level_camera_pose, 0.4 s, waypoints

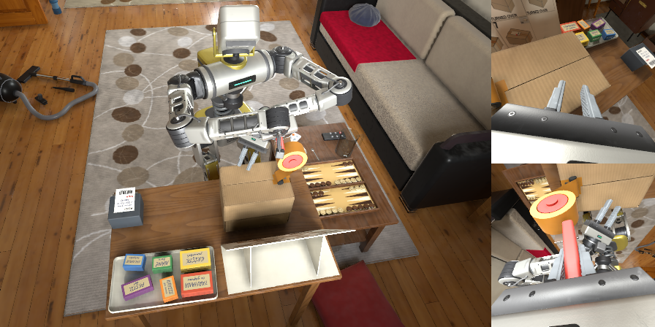R 139 783 794, 13 83 55, -95 27 -18, 22. L 37 993 835, -36 68 -64, -87 0 50, 30. Base. Camera 1215, 3 76 65, 100 -4 0
R535696449513583555405527482022 L509748459464568436413500550030 B500500500

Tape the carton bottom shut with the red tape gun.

R515698445523579557410539482000 L510754461464568436413500550030
